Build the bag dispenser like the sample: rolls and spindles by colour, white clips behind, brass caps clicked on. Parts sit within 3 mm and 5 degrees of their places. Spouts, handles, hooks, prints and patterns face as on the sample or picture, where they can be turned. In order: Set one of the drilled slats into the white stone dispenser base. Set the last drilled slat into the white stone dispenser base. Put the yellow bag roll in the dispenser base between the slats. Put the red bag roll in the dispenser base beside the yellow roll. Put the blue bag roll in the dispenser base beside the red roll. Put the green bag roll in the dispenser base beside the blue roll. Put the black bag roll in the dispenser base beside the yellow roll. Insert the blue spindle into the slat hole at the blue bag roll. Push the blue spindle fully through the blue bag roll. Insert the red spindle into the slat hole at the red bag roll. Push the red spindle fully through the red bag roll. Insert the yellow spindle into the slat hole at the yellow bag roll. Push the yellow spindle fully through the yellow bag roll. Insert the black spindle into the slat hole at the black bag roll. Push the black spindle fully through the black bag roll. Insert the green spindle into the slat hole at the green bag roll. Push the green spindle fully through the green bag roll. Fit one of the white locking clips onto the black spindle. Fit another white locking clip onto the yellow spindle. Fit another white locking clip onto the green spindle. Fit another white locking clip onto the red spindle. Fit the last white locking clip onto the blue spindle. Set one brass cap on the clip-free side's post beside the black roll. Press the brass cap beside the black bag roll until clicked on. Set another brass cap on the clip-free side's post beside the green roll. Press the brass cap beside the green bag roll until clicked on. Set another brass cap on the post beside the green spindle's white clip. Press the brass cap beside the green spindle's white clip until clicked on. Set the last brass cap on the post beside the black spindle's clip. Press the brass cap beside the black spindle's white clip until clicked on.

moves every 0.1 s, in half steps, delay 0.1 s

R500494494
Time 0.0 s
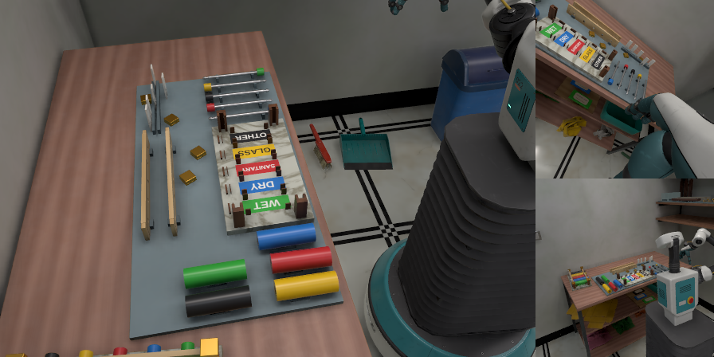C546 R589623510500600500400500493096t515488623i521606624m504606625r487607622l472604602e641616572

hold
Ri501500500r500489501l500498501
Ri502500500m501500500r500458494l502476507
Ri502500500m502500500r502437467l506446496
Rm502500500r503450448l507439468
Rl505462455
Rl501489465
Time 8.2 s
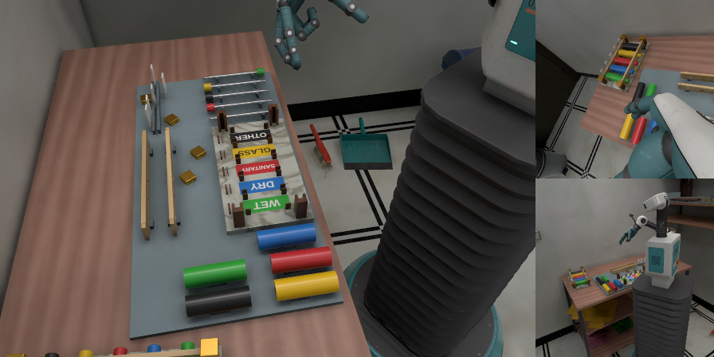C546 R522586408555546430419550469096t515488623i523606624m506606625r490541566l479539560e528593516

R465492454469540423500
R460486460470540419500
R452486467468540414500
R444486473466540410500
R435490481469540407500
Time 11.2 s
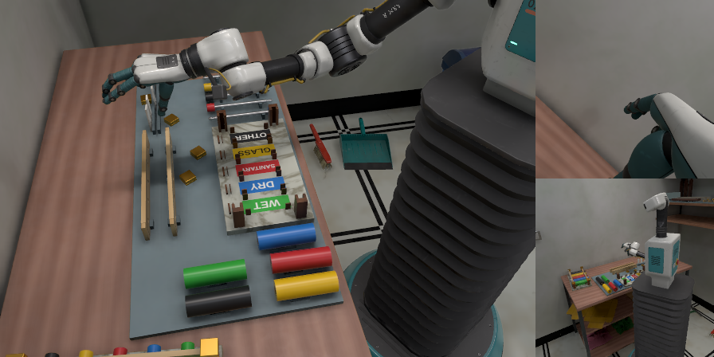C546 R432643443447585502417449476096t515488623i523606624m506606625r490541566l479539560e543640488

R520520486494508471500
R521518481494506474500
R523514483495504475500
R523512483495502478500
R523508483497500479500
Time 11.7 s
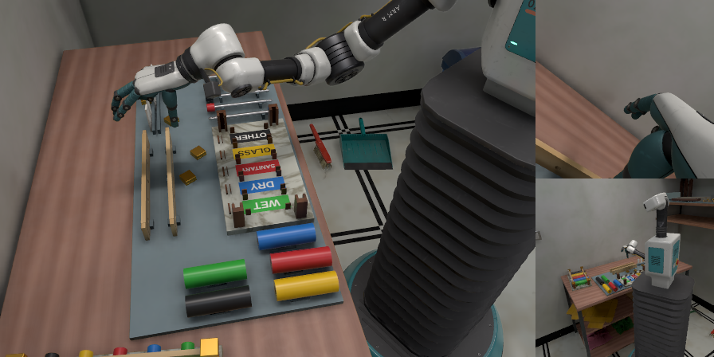C546 R438649439468595499407469482096t515488623i523606624m506606625r490541566l479539560e541640482

R521508484497500482500
R517504486497500485500
R516504487498500487500
R513500490499500492500
R512498492500500494500
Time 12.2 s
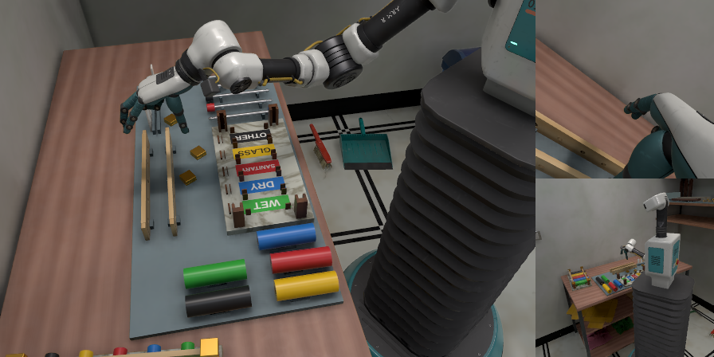C546 R442651436480598497403480483096t515488623i523606624m506606625r490541566l479539560e539640478

R508498497500500494500
hold
R503496500
hold
hold
hold
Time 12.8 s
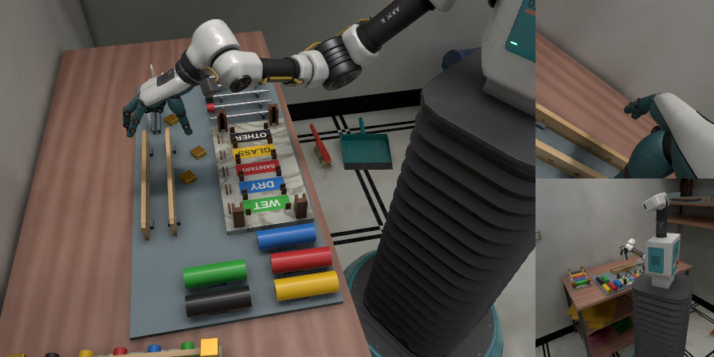C546 R443652435483599497403483483096t515488623i523606624m506606625r490541566l479539560e539640477

hold
R506494500
R506492500
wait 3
R491514498502498501500t500506501i500491501m500493500
R478534495t500512501i500485501m500488500
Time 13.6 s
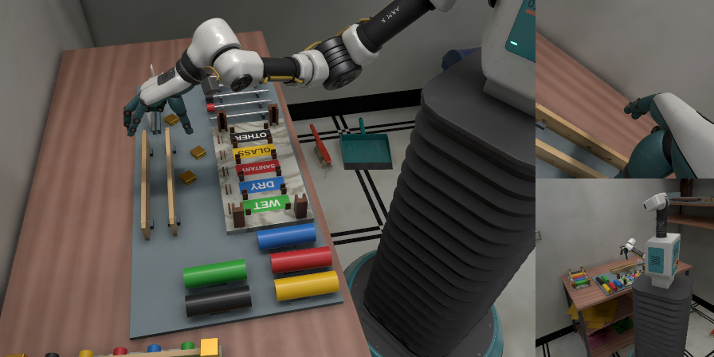C546 R443651435483599497403483483096t515488623i523605624m506606625r490541566l479539560e539640477

R463560494t500512501i501486500m500488500
R453574494499500502500t500513500i501489500m500488500
R453578494t500512500i500488500m500488500
R458568493t500513500i500487500m500488500
R467552495t500512500i500488500m500488500
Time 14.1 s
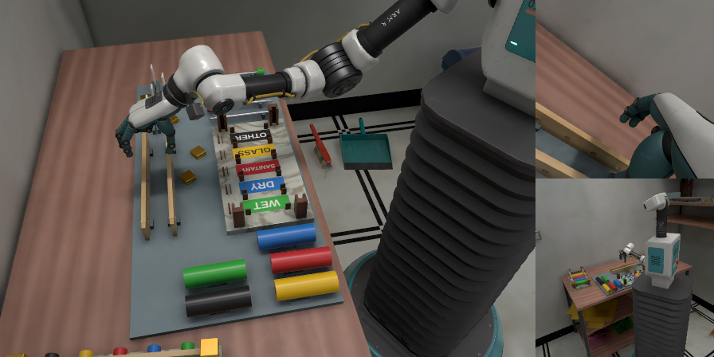C546 R433668433483599497403483482062t515508624i524582625m506586625r490541566l479539560e537640468

R477536496t500511500i500488500m500488500
R489518498t500510500i500488500m500488500
Rt500509500i500495500m500488500
Rt500510500i500495500m500495500
Rt500503500m500495500
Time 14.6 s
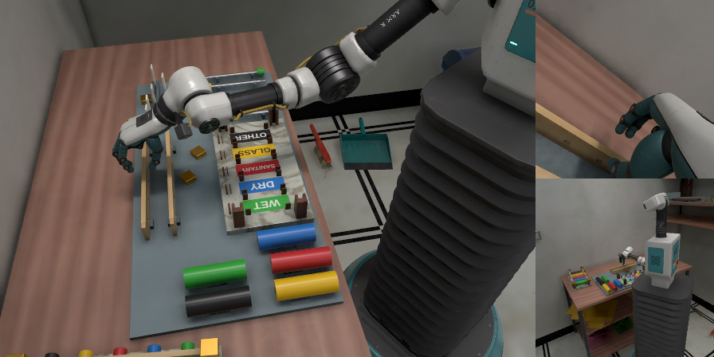C546 R428675433483598497403482482028t515524624i524567625m506567626r490541566l479539560e536639465

Rt500504500
Rt500503499i500498499m500497499l500500499
R504502498t500503500i500499500m500499500
R507512498t500506498i499497499m500496498r500500499
R507524498t501512497i499494499m500494498r500500497l500500497
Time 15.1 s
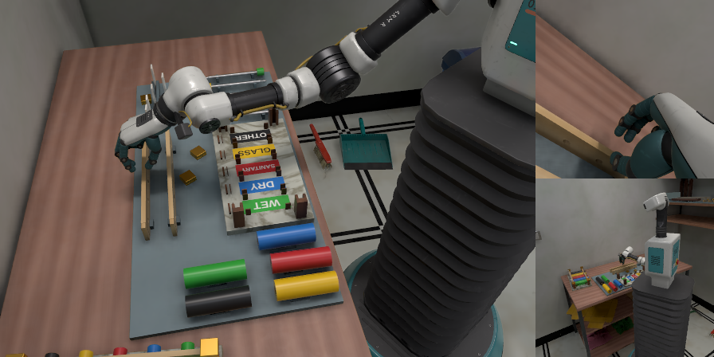C546 R428676433483598497403482482019t515530624i524563625m506564625r490540566l479539559e536639465

R506532500t500499500i500501500m500501500r500499500l500500501
R506530500r500500501l500500501
R504520498t499493502
R503508500i500497501m500497501
R503502500i500496500
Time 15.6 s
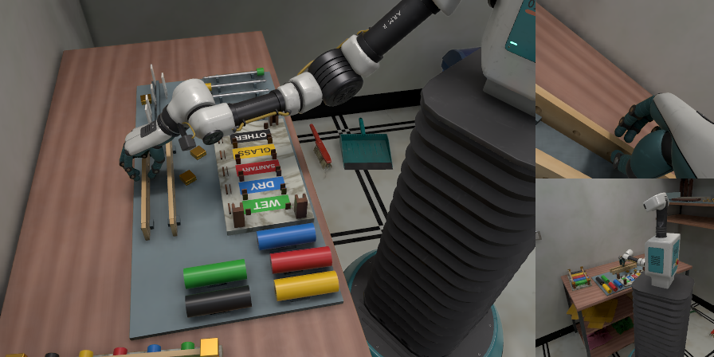C546 R429683432483598497403482482018t515530624i524563625m506564625r490540566l479539559e537640464

R503500500i500495500m500495500
R503498500i500494500m500495500
Rm500495500
Ri500494500m500495500
Ri500494500m500495500
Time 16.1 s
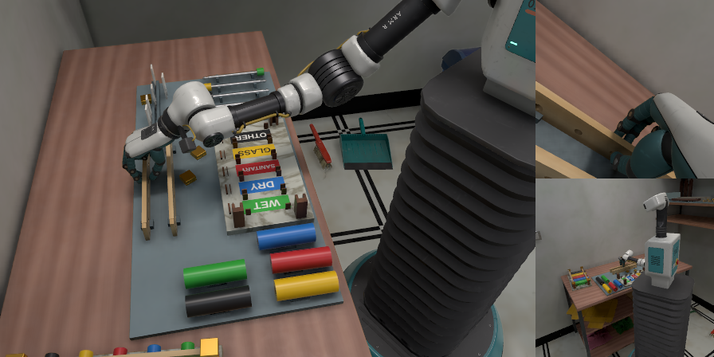C546 R429684433483598497403482482011t515530624i524555626m506556626r490540566l479539559e537640463

Rt500503499i500498499m500499499
Rt501509498i499496498m500497498r500500499l500500499
R504494501t501514496i498494496m500495496r500500497l501500497
R506474500t502516495i498492496m500493496
R507452501i498491496r500500497l501501497
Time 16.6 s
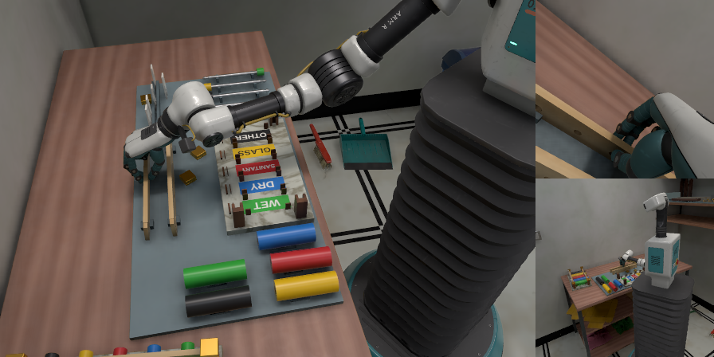C546 R429684433483598497403483482006t515533624i524554625m506554625r490540564l479539558e538640464

R521430503m499492497r500500497l501500498
R542426507r500500497l500500498
R567434510501500498500m499492496r500500497l500500498
R588450515501502496500t501515495i497492497r500500497l500500498
R602470516
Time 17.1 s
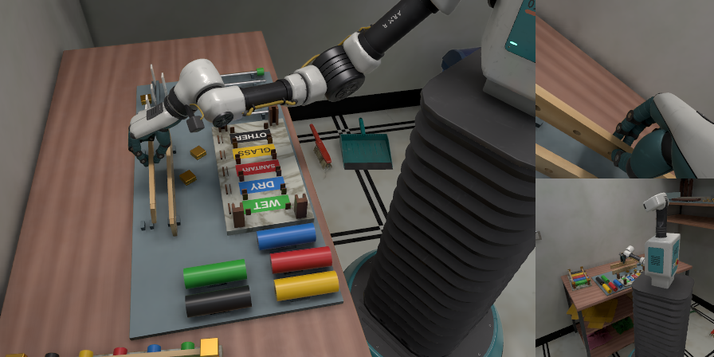C546 R438669434483598497403483482005t515533624i524553625m507553625r491540560l479540554e543643475

R606478517500500494500r500501498l500501498
R608486519
R606486517501500496500
R596488517r499501499l500501499
R583488514500500497500
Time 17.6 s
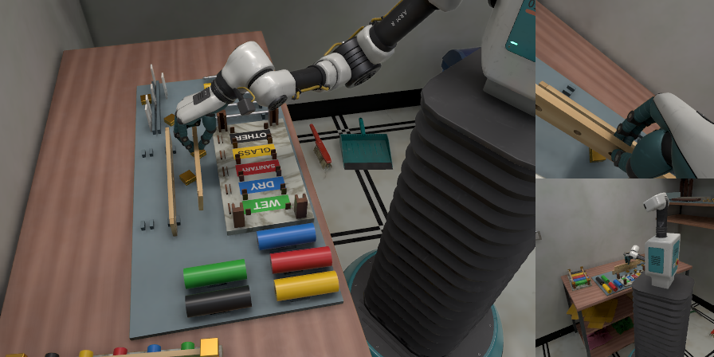C546 R466664439485599498403485483005t515533624i523553625m507553625r490541557l479541552e556646493

R566490509500500497500
R547492506501500496500r500501499
R524496502
hold
hold
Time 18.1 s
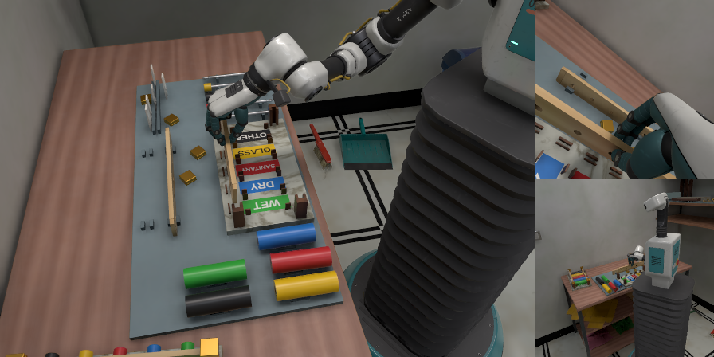C546 R477663441487599498402487483005t515533624i523553625m507553625r490542556l478541551e560646500

hold
R503496497
R501498498500500494500
R498502499500498487500
R496504499502498486500
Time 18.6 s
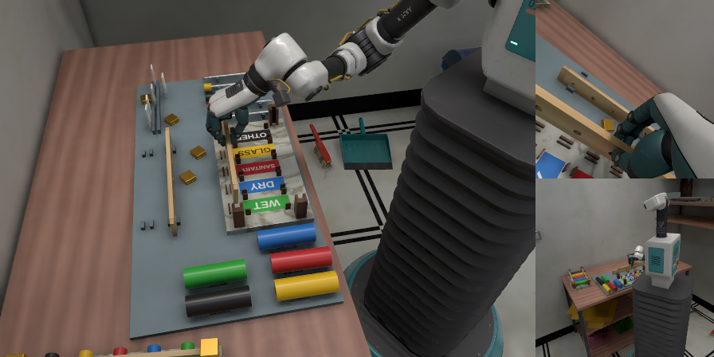C546 R477664441490599498402490483005t515533624i523553625m507553625r490542556l478541551e559645500

R497506497502498491500
R500508497t501516495i499493498r500501499
R503512497
R504510498
R501504498
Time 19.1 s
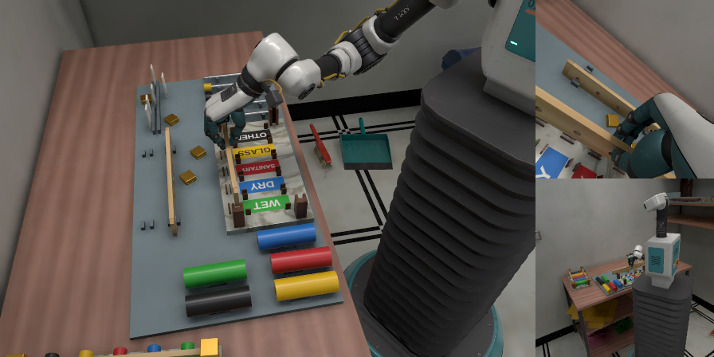C546 R476667441496600499402495481005t515533624i524553626m507553625r490543556l478541551e558645499

hold
hold
hold
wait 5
R501488496
R501478496
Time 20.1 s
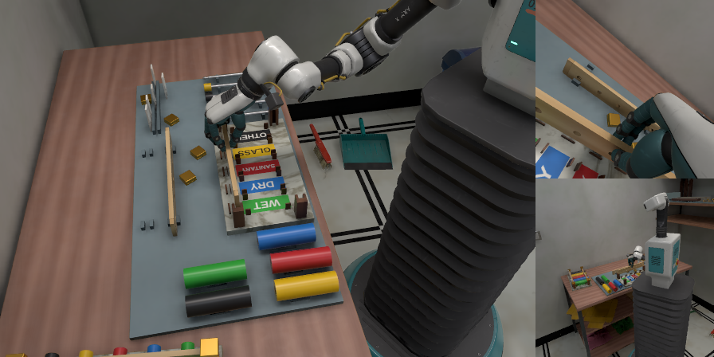C546 R476667441495600499402495482005t515533624i524553626m507553625r490543556l478541551e558645499

R501474498
R501480498
R501488498
hold
hold
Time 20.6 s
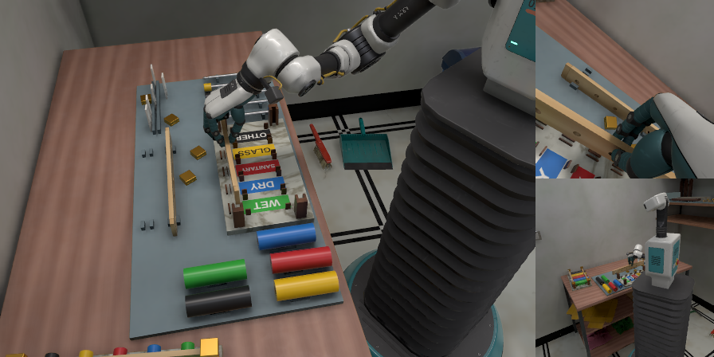C546 R476663441495600499402495481005t515533624i524553626m507553625r490543556l478541551e556644499

hold
R503502500496502502500
R504506501
R504506501496502502500
R503504500
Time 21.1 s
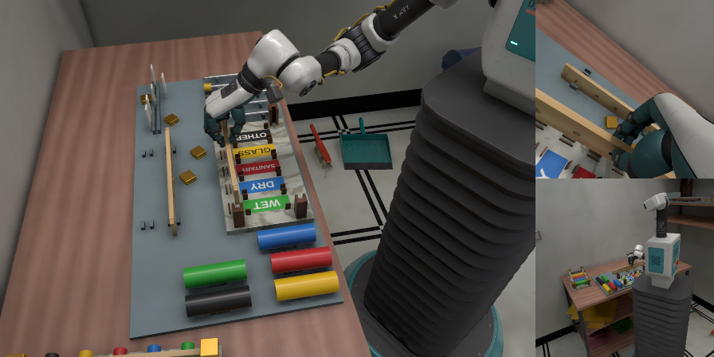C546 R476664441494600496402494483005t515533624i524553626m507553625r490543556l478541551e557643501

R501510498
R503514497
hold
R501502498
hold
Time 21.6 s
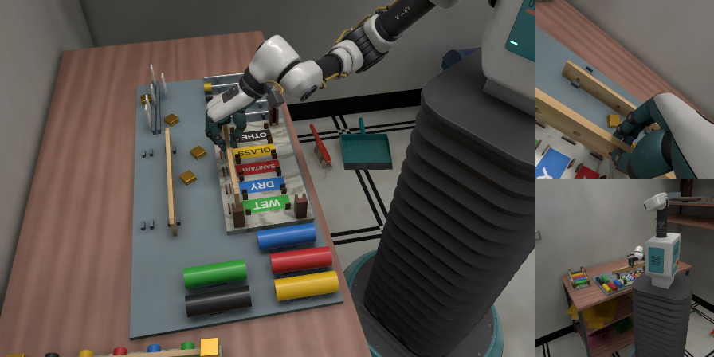C546 R476667441494600496402494483005t515533624i524553626m507553625r490543556l478541551e559644501

hold
hold
R501494498
R501496498
R501504498
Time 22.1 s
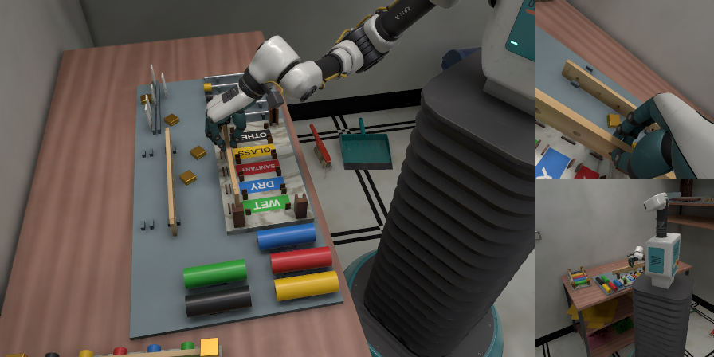C546 R476667441494600496402494483005t515533624i524553626m507553625r490543556l478541551e559644501

R501514498
R501524498
R500532497
R501536498
R503536497
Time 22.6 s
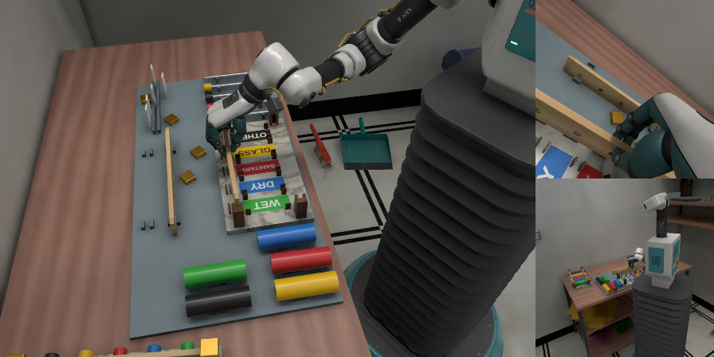C546 R476673441494600496402494483005t515533624i524553626m507553625r490543556l478541551e562647499

R501530498
R501524498
R501512498
hold
hold
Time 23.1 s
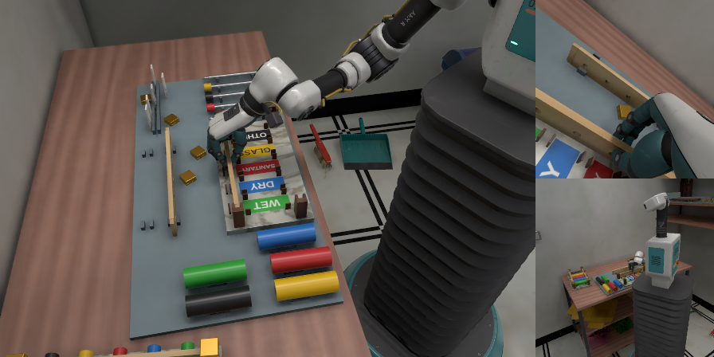C546 R476679441494600496402494483005t515533624i524553626m507553625r490543556l478541551e565649497

R501496498t501508498i499497499m499496499
R501494498t501500500i500499500m500499500
Rt500498500i500502500m500502500
R500494497t500496500i500504500m500504500
Rt500495499i501510499m500510499r500499502l500499501
Rt500495500i500510500m500509500r500496503l501497503
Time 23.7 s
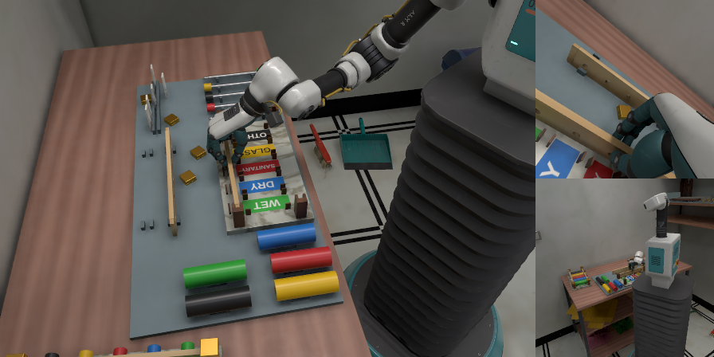C546 R476679441494600496402494483012t515530624i524556626m507556625r490543556l478541551e564649497

Rt500499500i500506500r500498506l500498505
R501490498t500503501r500499504
R501480498r500500503l500500502
R501460498r500500502l501500502
R501442498r500500502
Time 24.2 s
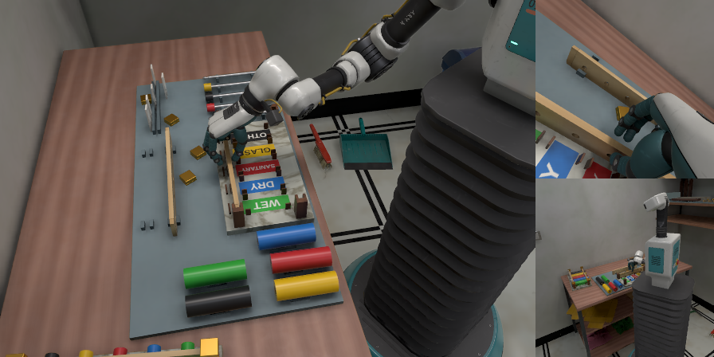C546 R476676441494600496402494483020t515529625i524564626m507564625r490540562l478539556e563648498

R501434498r500500502l501500502
R501444498r500500502l500500502
R501462498r500500502
Rr500500502
Rl500500501
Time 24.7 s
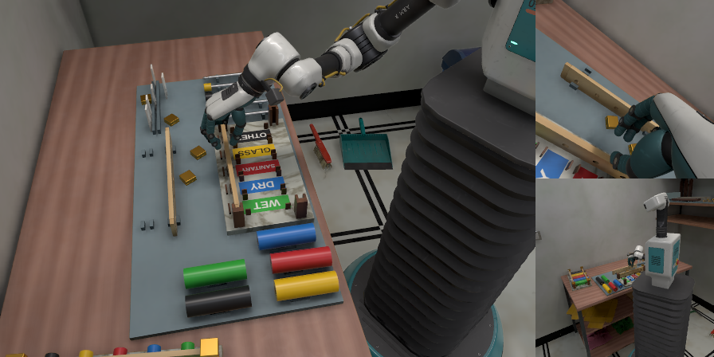C546 R476664441494600496402494483019t515530625i524564626m507564625r490540565l479539559e557643502

hold
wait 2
B499501500
B492505500
B480512500
B469519499
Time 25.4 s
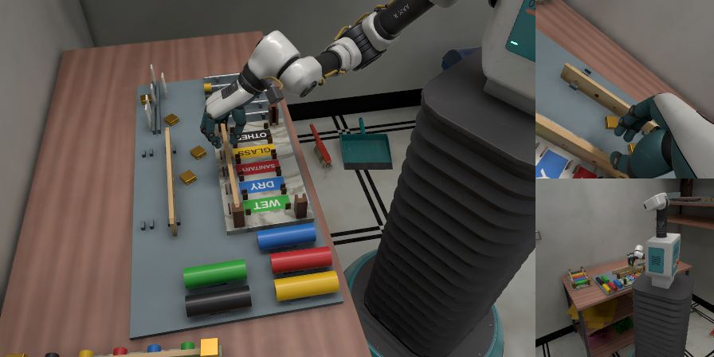C546 R479665441495600496402494483019t515530625i524564626m507564625r490540566l478539560e561643502

B465521499
B471518499
B483511500
hold
hold
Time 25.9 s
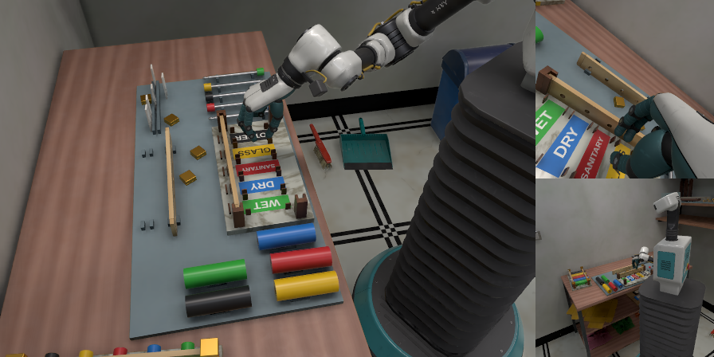C546 R497663445493600496402493483019t515530625i524564626m507564625r490540566l478539560e575643504

hold
hold
hold
hold
hold
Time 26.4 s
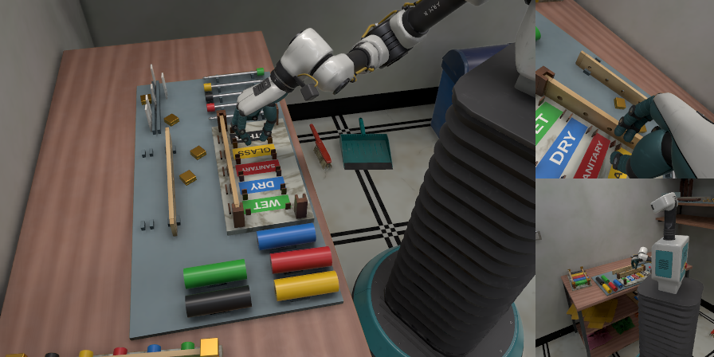C546 R494664444494600496402494483019t515530625i524564626m507564625r490540566l478539560e575643504

hold
hold
R477504493
R455508488500500503500
R425514483500500506500
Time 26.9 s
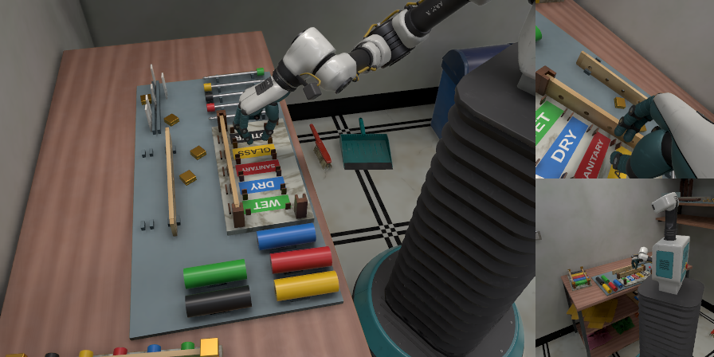C546 R491665444494600496402494483019t515530625i524564626m507564625r490540566l478539560e574644501

R406518480502500507500
R394520480501500508500
R392522478501500508500
R391522480501500508500
R394520480501500508500
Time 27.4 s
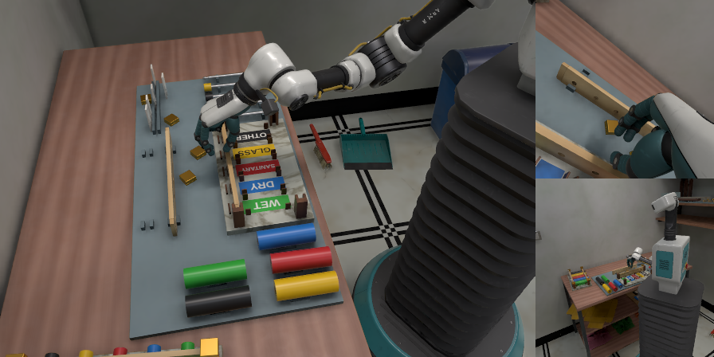C546 R466671439489599496402489483019t515530625i524564626m507564625r490540566l478539560e563644481

R402518482501500511500
R412516483
R432512487501500508500
R453504491
R477502496500500503500
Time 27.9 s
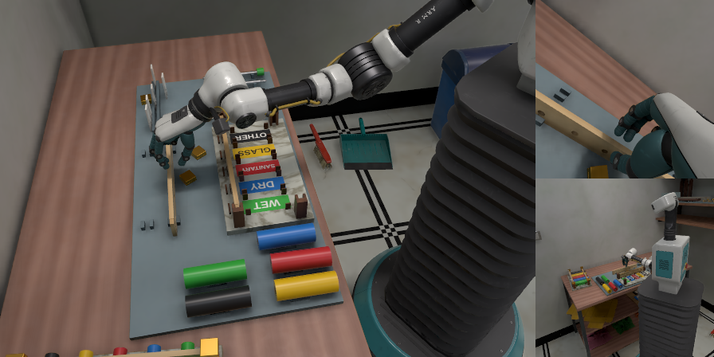C546 R443676435483599497403483482019t515530625i524564626m507564625r490540566l478539560e552636465

R493496499
hold
hold
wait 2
R503496503
hold
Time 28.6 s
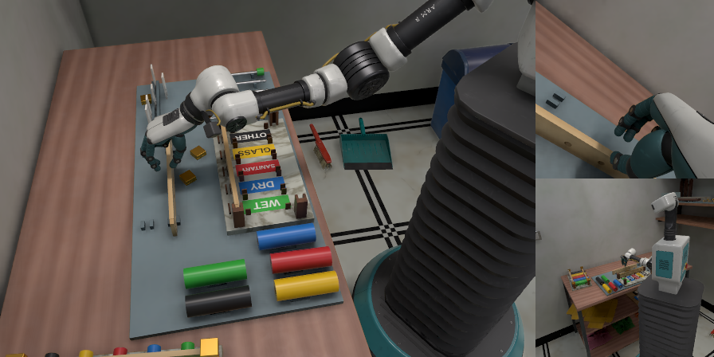C546 R442676435483599497403483482019t515530625i524564626m507564625r490540566l478539560e551635464

hold
hold
R506506500
R508516499
R510528501
R507530501
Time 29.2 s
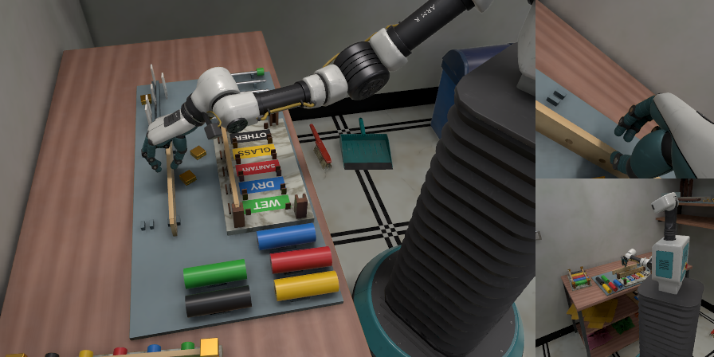C546 R442679435483599497403483482019t515530625i524564626m507564625r490540566l478539560e552636464

R504524501
R503512500t500506500i500494500m499495500
R503502500
R503500500t500506500i500494500m500495500
Rt500506499i500493499m500495500
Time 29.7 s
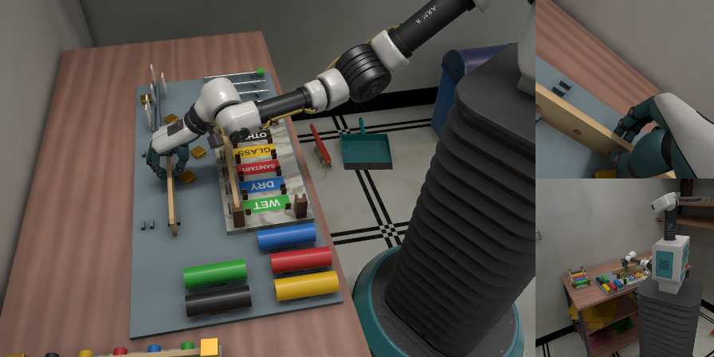C546 R443684435483599497403483482009t515535625i524558626m506559625r490540566l478539560e552637463

Rt500501499i499498499m500495500
Rm500498500
Rt501509498i499496499m500499499r500500499l501500499
Rt501516495i499493498m500496497r500500497l501500497
Rt502520493i498490497m499493496
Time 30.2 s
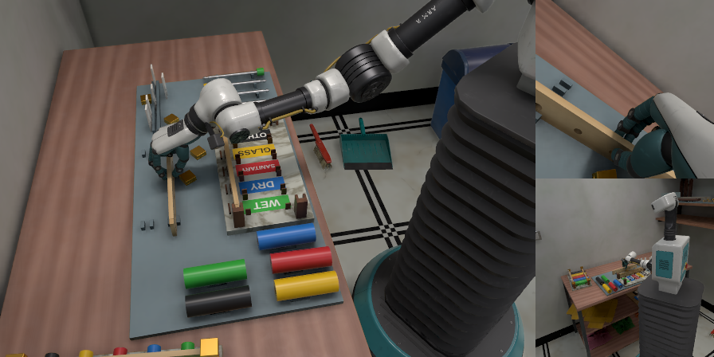C546 R443684435483599497403483482007t515536625i524557626m506557625r490540565l479539559e552637463

Rr500500497l501500497
R503482500r500500497l501501497
R504458498t502517494
R514430502r500500497l500500498
R536410507r500500497l500500498
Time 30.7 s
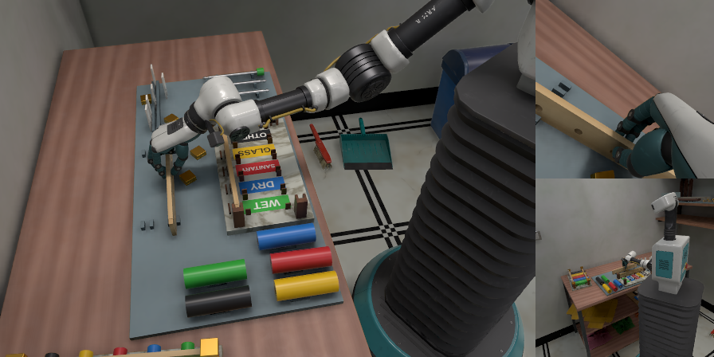C546 R443677435483598497403483482005t515537624i524556626m506557625r491540560l479540554e552637465

R565412514
R591430517501500498500
R611456519501500496500r499501498l500501499
R618476519
R619490521
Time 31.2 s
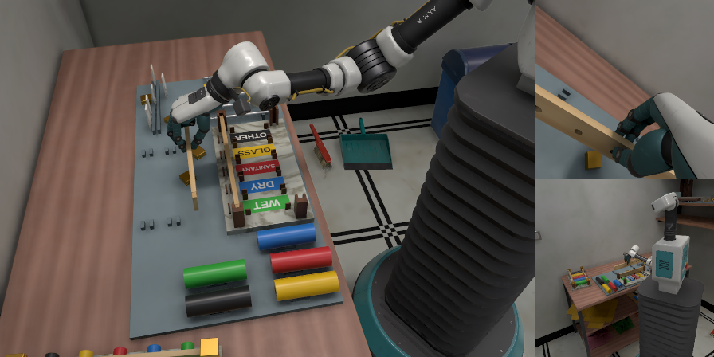C546 R462663439484599497403483483005t515537624i523556626m506557625r490540557l479540552e563644484

R622498521501500496500r500501499l500501499
R621500522
R621500522
R616500521500500497500t502517494r500502499
R609500517500500494500
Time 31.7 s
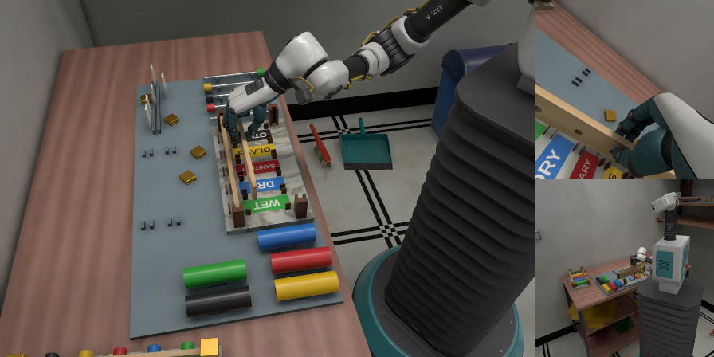C546 R492663444485599498403485483005t515537624i523556626m506557625r490542556l478541551e579645505

R590500514501500493500
R569502509
R543502505
R520500501
hold
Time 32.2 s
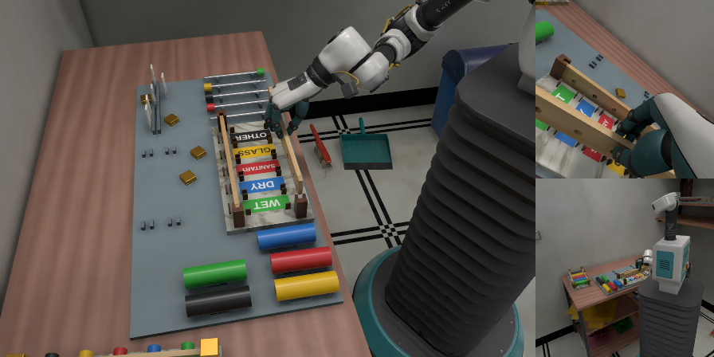C546 R510664447488599498402488483005t514537624i523556626m506557625r490543556l478541551e587642514

hold
hold
hold
hold
R501498493
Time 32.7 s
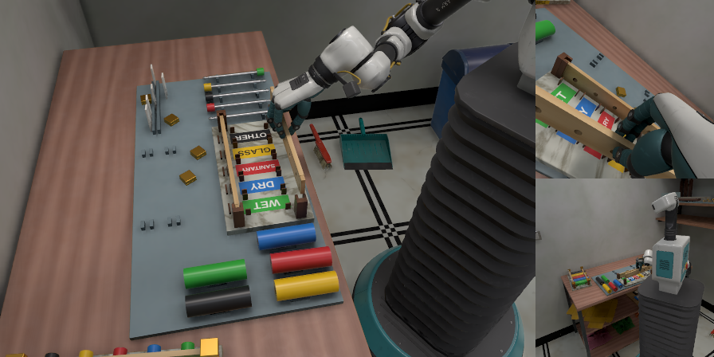C546 R510664448488599498402488483005t514537624i523556626m506557625r490543556l478541551e587642514

hold
R500498494
hold
R501498496
hold
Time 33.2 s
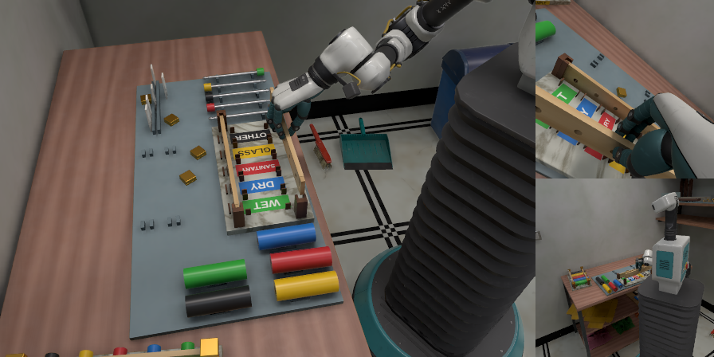C546 R510664447488599498402488482005t514537624i523556626m506557625r490543556l478541551e587643512

hold
R501502498496502502500
R503506500493504502500
R504508501
R501506498499502502500
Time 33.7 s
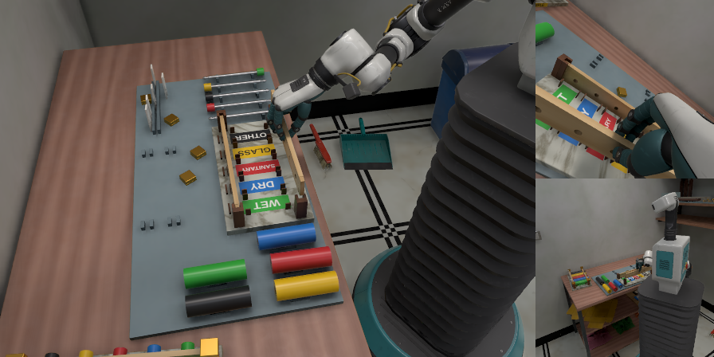C546 R510665447487599495402487485005t514537624i523556626m506557625r490543556l478541551e589643514

R503510497
R501512496
R501510496
R500502497
hold
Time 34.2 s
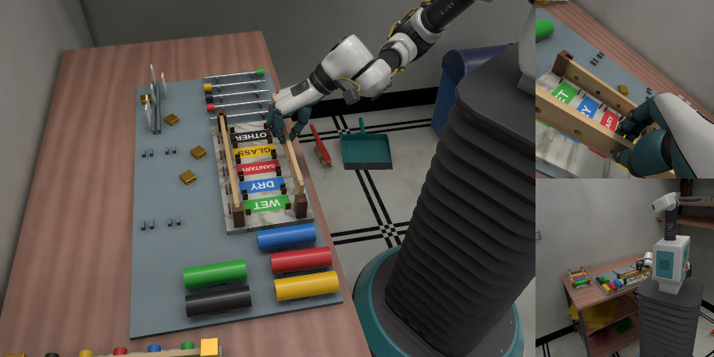C546 R510668447487599495402486485005t514537624i523556626m506557625r490543556l478541551e591645512

hold
hold
R503504497
R503512497
R501526498
R500532497
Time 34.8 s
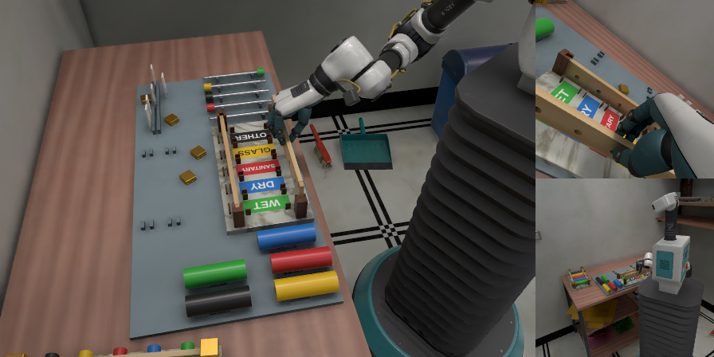C546 R510670447487599495402486485005t514537624i523556626m506557625r490543556l478541551e593646512

R501536496
R501536496
R501532496
R501524496
R501512496
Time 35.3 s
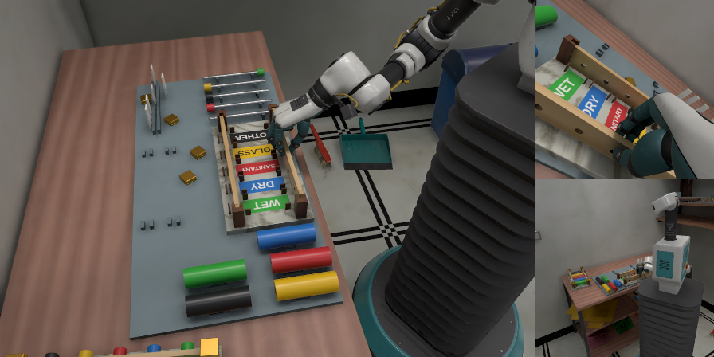C546 R510679447487599495402486485005t514537624i523556626m506557625r490543556l478541551e598649508

R500504497
hold
hold
R500498497t501509497i499495498m500496498
R501494496t500499500i500499500m500499500
Rt500498500i500502500m500502500
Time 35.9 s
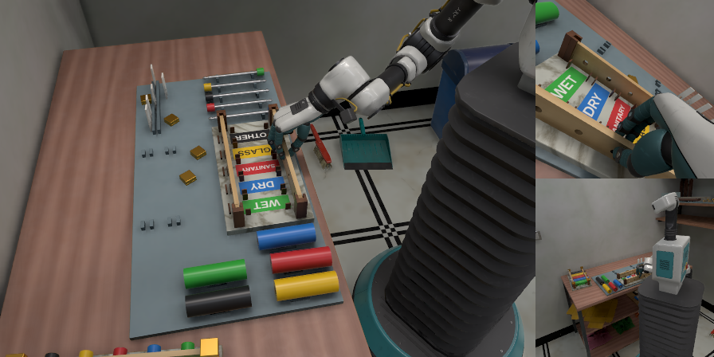C546 R510680447487599495402486485006t514536624i524556626m506557625r490543556l478541551e599649507

Rt500496500i500504500m500504500
Rt501495500i500508500m500507500r500499502l500499501
Ri500507500m500505501r500497503l501497503
Ri500503500r500498506l500498505
Rm501500500r500499504
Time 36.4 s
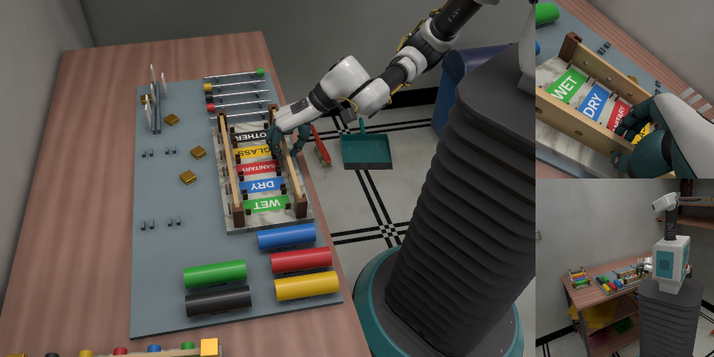C546 R510680447487599495402486485019t515530625i524564626m506564626r490540559l479539554e599649507

R501486496500498500500t500490500i500510500m501510500l500500502
R502464489500494500500t500488500i500512500m500512500r500500502l501500502
R503448466500482497500
R503448432502464494500r500500502
R507462403504450493500r500500502l500500502
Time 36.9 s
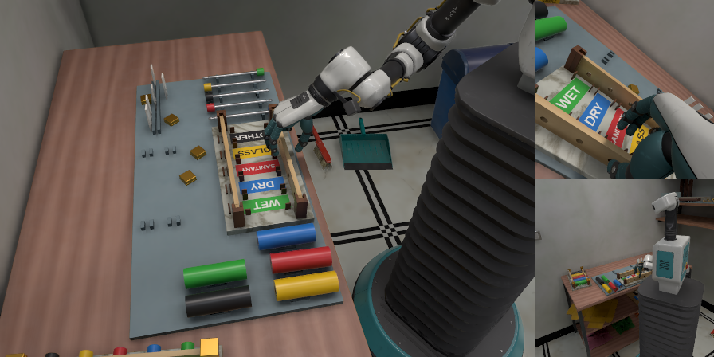C546 R511671438490599494406489468043t514518624i524576626m506576626r490541563l479539557e594650505

R508480386505440494500r500500502
R508492380505436494500r500500502
R508498380505434494500l500500501
R509500382507434495500
R511500380507434495500
